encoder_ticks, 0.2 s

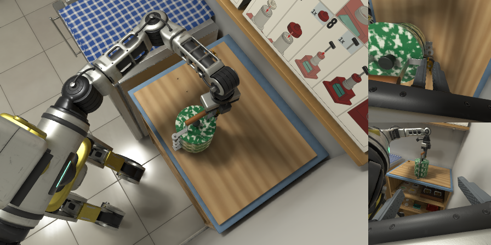R joints -27 34 83 139 -31 91 -54, 179 -270 313, 41 90 -14, 87 -33 37, 110. L joints 100 71 -88 100 -85 101 166, 421 376 187, 0 1 -100, 69 72 1, 13. Torso joints 413. Base. Camera 451 22 1055, -12 30 -95, 93 38 0
1735,2429,2993,3633,1698,3083,1434,110,3190,2854,1047,3183,1081,3198,3932,13,413,0,0,2048

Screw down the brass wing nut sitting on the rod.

1735,2429,2993,3633,1698,3083,1434,110,3190,2854,1047,3184,1083,3198,3931,1,413,0,0,2048
